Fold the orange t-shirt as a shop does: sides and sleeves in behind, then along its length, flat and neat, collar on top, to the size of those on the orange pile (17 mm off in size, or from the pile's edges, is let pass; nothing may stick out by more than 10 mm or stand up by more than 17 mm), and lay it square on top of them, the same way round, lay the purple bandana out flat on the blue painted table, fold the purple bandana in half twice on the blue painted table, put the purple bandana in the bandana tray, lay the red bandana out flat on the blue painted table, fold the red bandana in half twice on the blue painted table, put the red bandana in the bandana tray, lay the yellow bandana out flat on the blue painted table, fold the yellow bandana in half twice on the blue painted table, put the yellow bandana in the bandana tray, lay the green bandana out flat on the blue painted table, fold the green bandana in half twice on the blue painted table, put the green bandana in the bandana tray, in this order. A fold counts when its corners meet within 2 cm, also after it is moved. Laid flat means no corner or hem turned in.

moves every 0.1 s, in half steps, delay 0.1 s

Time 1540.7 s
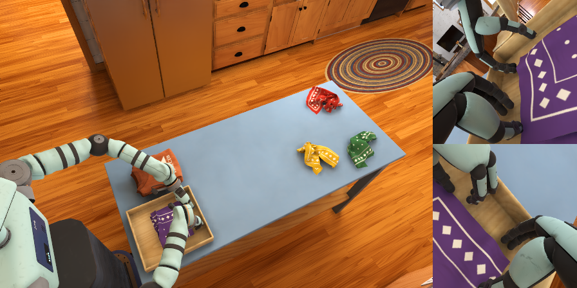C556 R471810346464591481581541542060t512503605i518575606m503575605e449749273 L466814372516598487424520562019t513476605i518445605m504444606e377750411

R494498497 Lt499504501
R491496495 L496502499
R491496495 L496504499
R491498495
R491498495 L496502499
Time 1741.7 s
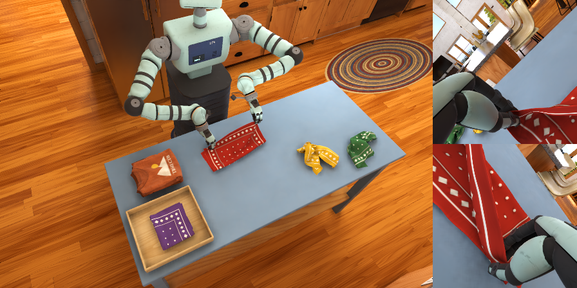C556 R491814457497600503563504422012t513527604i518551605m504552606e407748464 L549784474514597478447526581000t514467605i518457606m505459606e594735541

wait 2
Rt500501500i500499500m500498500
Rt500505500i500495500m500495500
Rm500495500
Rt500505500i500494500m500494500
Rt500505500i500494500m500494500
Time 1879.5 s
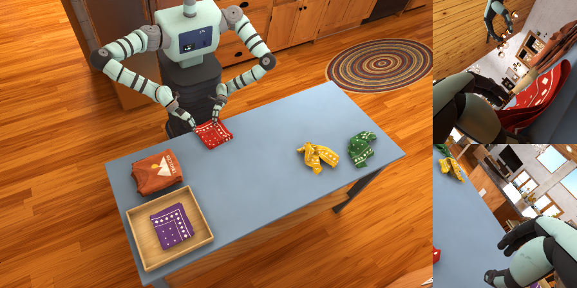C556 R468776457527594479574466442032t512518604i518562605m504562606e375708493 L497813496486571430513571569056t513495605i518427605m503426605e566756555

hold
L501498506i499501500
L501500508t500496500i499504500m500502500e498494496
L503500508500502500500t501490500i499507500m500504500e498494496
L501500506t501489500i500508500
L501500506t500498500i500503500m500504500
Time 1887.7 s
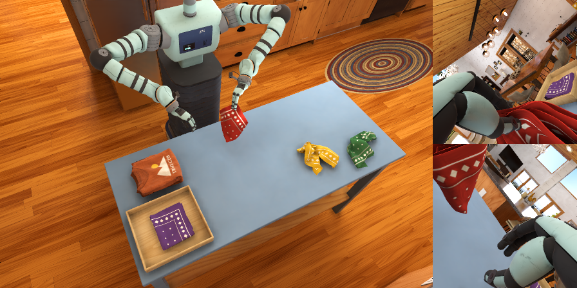C556 R468776457527594479574466442032t512518604i518562605m504562606e375708493 L518752468482582445525557578000t513472605i517459605m504458606e571693562

hold
hold
hold
hold
hold
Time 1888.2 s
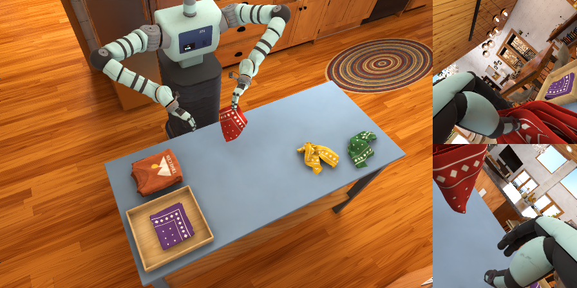C556 R468776457527594479574466442032t512518604i518562605m504562606e375708493 L518752468482582445525557578000t513472605i517459605m504458606e571693561

hold
hold
hold
hold
hold
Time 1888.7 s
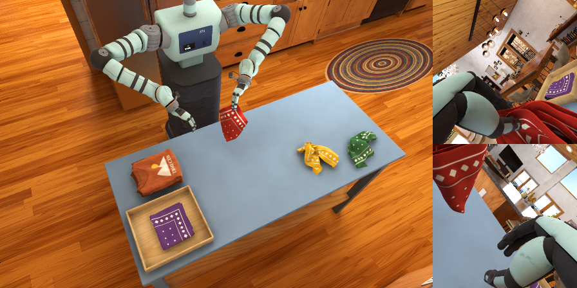C556 R468776457527594479574466442032t512518604i518562605m504562606e375708493 L518752468482582445525557578000t513472605i517459605m504458606e571693561

hold
hold
hold
hold
hold
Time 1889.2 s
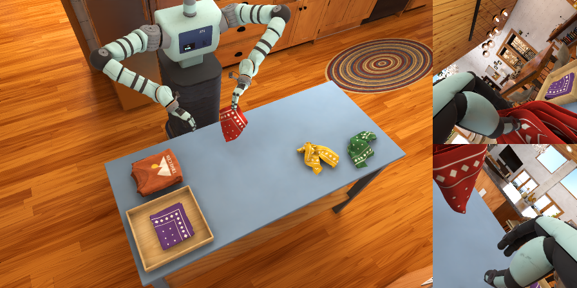C556 R468776457527594479574466442032t512518604i518562605m504562606e375708493 L518752468482582445525557578000t513472605i517459605m504458606e571693561

hold
hold
L502492502
L504488498
L505480493
L507474489498500500500
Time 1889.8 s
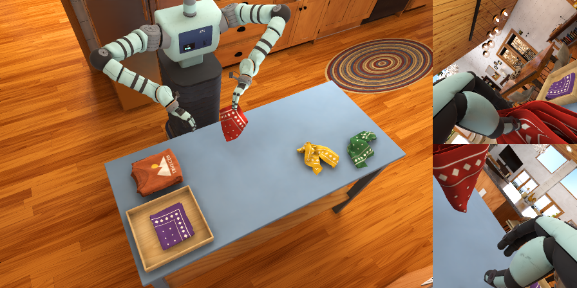C556 R468776457527594479574466442032t512518604i518562605m504562606e375708493 L519751467482582445525557578000t513472605i517459605m504458606e571693562

L508468487496500500500
L510464485
L512462484496500502500
L510464485
L508468487496500500500
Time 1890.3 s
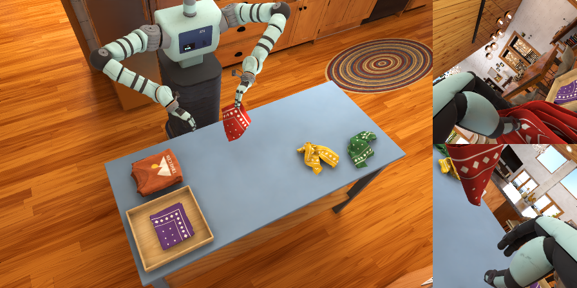C556 R468776457527594479574466442032t512518604i518562605m504562606e375708493 L521742463481580444525559577000t513472605i517459605m504458606e570691562

L509472489
L507478493498500500500
L503484496
L502490500498500500500
hold
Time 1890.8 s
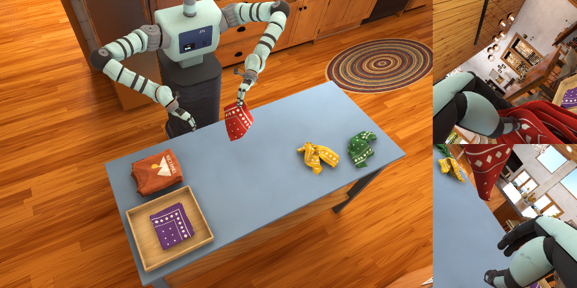C556 R468776457527594479574466442032t512518604i518562605m504562606e375708493 L523737459481579442525561575000t513472605i517459605m504458606e569689563

hold
hold
hold
B502496500
B504488500
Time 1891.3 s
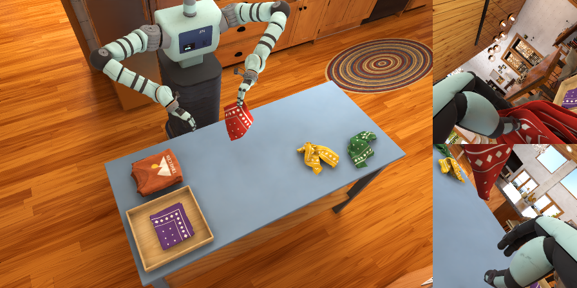C556 R468776457527594479574466442032t512518604i518562605m504562606e375708493 L523737459481579442525561575000t513472605i517459605m504458606e570689563

B507478500
B510470501
B513463501
B515456501
B517449501
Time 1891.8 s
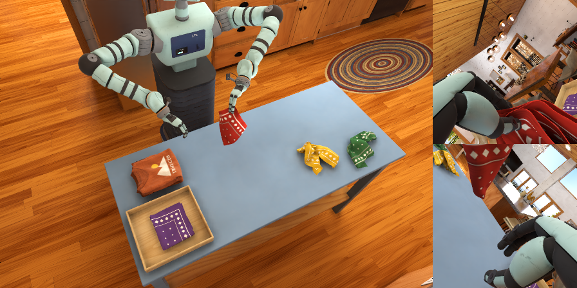C556 R459776447527594479574466442032t512518604i518562605m504562606e365708483 L514737450481579442524561575000t513472605i517459605m504458606e560689553

B519445501
B520441501
B521438501
B522436501
B522436501
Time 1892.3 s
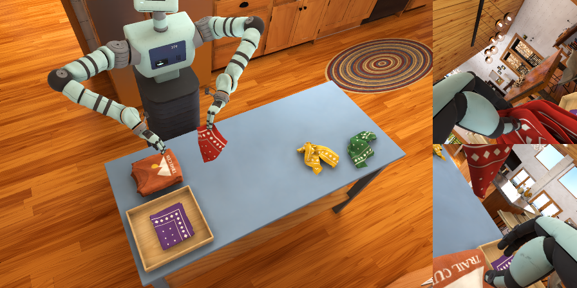C556 R436776424527594479574466442032t512518604i518562605m504562606e343708460 L491737427481579442524561575000t513472605i517459605m504458606e537689530

B521437501
B521439501
B520442501
B518446501
B516452501
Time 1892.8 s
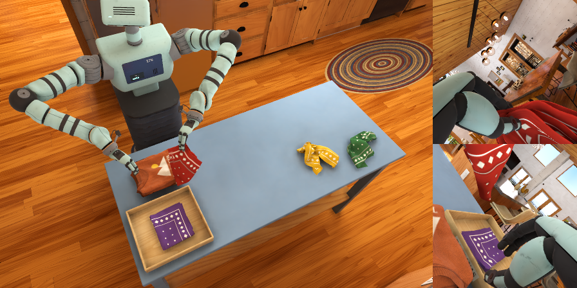C556 R408776395527594479574466443032t512518604i518562605m504562606e317708434 L463737399482579442524561576000t513472605i517459605m504458606e511689505

B514459500
B512466500
B509473501
B506481501
B503490500
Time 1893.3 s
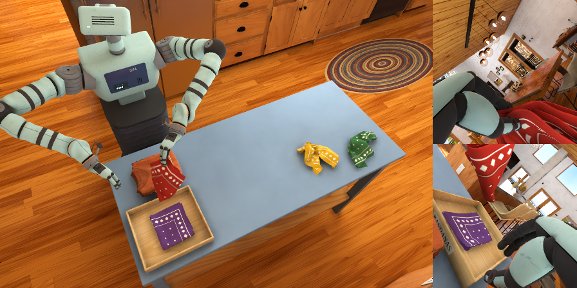C556 R394777381527594480575466443032t512518604i518562605m504562606e302708417 L449737384482579442524561576000t513472605i517459605m504458606e496689490

hold
hold
hold
hold
hold
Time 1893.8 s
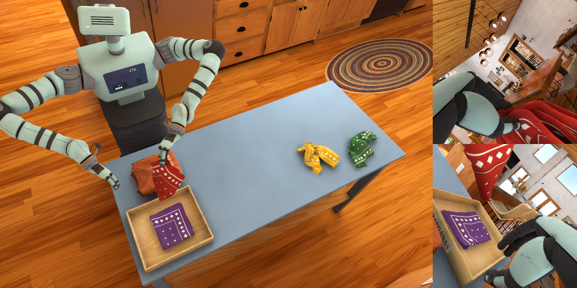C556 R393776381527594479575466443032t512518604i518562605m504562606e300708415 L448737384482579441524561575000t513472605i517459605m504458606e494689488

hold
hold
hold
hold
hold
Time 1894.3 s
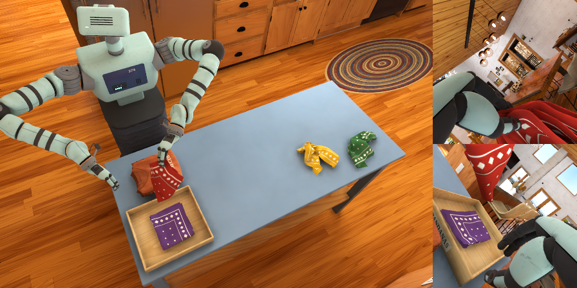C556 R393776380527594479575466443032t512518604i518562605m504562606e299708416 L448737383482579442524561576000t513472605i517459605m504458606e493689487

hold
hold
hold
hold
hold
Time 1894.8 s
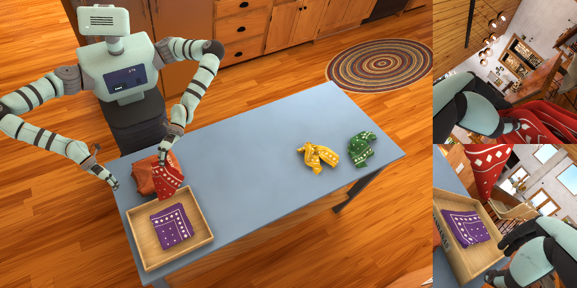C556 R393776380527594479575466443032t512518604i518562605m504562606e299708416 L448737383482579442524561576000t513472605i517459605m504458606e493689487

hold
hold
hold
hold
hold
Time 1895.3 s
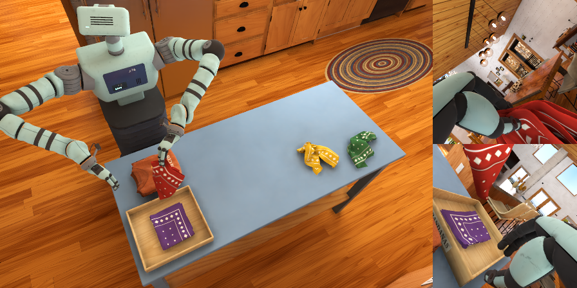C556 R393776380527594479575466443032t512518604i518562605m504562606e299708416 L448737383482579442524561576000t513472605i517459605m504458606e493689487

hold
hold
hold
hold
hold
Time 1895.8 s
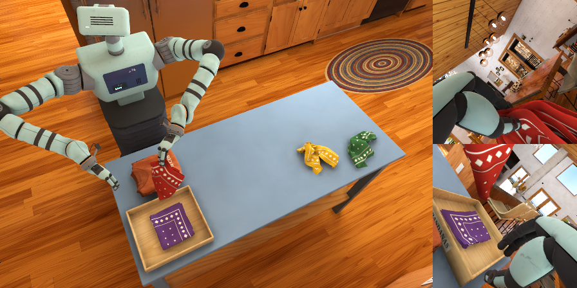C556 R393776380527594479575466443032t512518604i518562605m504562606e299708416 L448737383482579442524561576000t513472605i517459605m504458606e493689487

hold
hold
hold
hold
hold
